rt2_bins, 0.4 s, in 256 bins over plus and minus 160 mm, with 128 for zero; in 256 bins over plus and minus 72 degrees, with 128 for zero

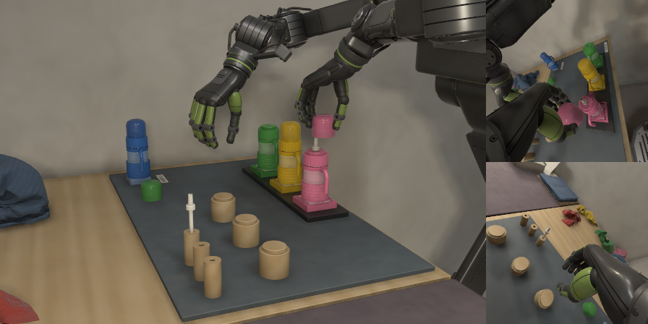R 549 -140 195, -1 -1 -100, 94 35 -1, 29, tips 15 25 124, 21 69 125, 4 69 125, -13 69 122, -28 71 109. L 337 -107 219, -1 0 -100, -50 86 0, 38, tips 15 -21 124, 21 -75 126, 4 -74 126, -12 -67 122, -28 -69 109. Base. Camera 903 904 470, -34 -90 -28, -93 36 -1

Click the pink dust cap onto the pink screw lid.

0 174 184 121 127 128 146 176 128 128 128 128 128 128 128 128 128 128 128 128 128 128 128 122 96 126 128 128 128 192 128 128 128 128 128 128 128 128 128 128 128 128 128 128 128 128 128 128
